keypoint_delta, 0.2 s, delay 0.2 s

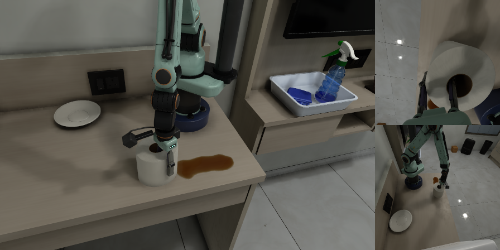R -30 488 430, 0 100 0, -67 0 74, 29. Camera 546, 4 63 77, 100 -6 0

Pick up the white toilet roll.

R535501498494500507506500493
